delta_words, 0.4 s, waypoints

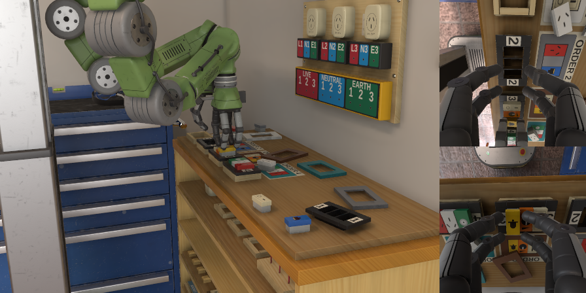R 14 317 1272, 1 100 0, -30 1 95, 25, tips 18 -20 147, 18 21 147, -18 20 146, -18 -20 146. L -31 296 1411, 0 100 0, 96 0 29, 32, tips 18 24 146, 18 -24 147, -18 -24 147, -18 24 147. Base. Camera 391, -1 25 97, 100 2 0

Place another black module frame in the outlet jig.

R right 7 up 6 away 3 tipaway 0 close 17t501509500i500490500m500492500r500507500 L right 0 open 1i500500500m500499500r500500500 B500500500
